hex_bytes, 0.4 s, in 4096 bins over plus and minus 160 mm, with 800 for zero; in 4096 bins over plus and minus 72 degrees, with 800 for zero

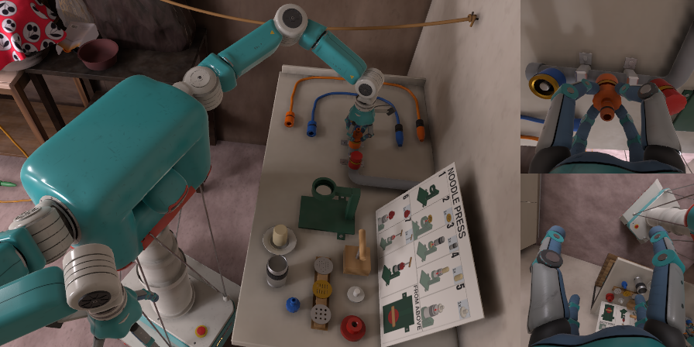R -226 771 267, 0 100 0, 52 0 85, 126, tips 0 -73 123, 72 0 123, 0 72 123, -72 0 123. L 328 1053 1013, 0 100 -1, 68 -1 -73, 32, tips 0 23 123, 23 0 123, 0 -23 123, -23 0 123. Base. Camera 1147, 1 78 63, 100 -1 0

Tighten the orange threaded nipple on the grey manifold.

8008008008008008000008008008008008008008008008008008008007FD7FD80580C7FAD43DC2800800800800800800800800800800800800800800800
